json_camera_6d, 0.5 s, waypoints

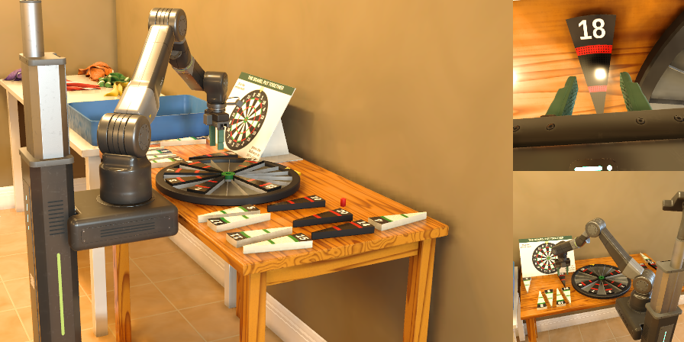R -143 -95 2650, -1 96 27, 47 25 -85, 54. Base. Camera 700, 2 -96 -28
{"arm": {"position": [-0.143, -0.095, 2.650], "rotation": [0.880, -0.117, 0.460, 0.474, 0.247, -0.845], "gripper": 0.054}, "base": [0.000, 0.000, 0.000]}

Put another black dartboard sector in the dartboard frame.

{"arm": {"position": [-0.144, -0.085, 2.656], "rotation": [0.880, -0.117, 0.461, 0.475, 0.252, -0.843], "gripper": 0.054}, "base": [0.000, -0.001, -0.001]}
